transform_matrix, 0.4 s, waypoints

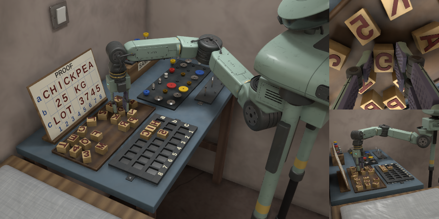R 759 176 41, 0 0 -100, -38 -92 0, 32. Base. Camera -145 913 852, 54 -61 -58, -74 -68 2
matrix: 0.924 -0.383 -0.003 0.759 -0.383 -0.924 -0.003 0.176 -0.002 0.004 -1.000 0.041; gripper: 0.032
base: 0.000 0.000 0.000

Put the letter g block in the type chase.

matrix: 0.923 -0.384 -0.002 0.759 -0.384 -0.923 -0.003 0.176 -0.001 0.004 -1.000 0.037; gripper: 0.021
